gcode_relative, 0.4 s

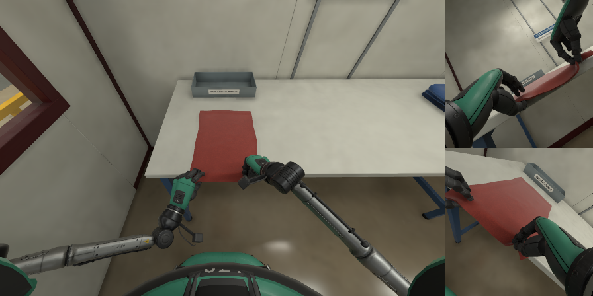R 411 -94 820, 6 12 -99, 96 25 9, 0, tips 14 43 124, 23 52 126, 5 57 124, -10 43 56, -22 42 51. L 408 84 810, 79 -32 -53, -51 14 -85, 18, tips 15 -27 125, 24 -61 126, 6 -58 126, -10 -40 66, -21 -39 60. Base. Head 0 46. Camera 114 0 1340, 64 0 -77, 0 -100 0

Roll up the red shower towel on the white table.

T2 G91 G1 X-4.0 Y0.8 Z-1.2 A0.0 B0.0 C0.0 S0.0
T2 M100 (thumb) 0.1 -6.3 -0.1
T2 M100 (index) 0.1 7.4 -0.4
T2 M100 (middle) 0.0 7.1 -0.4
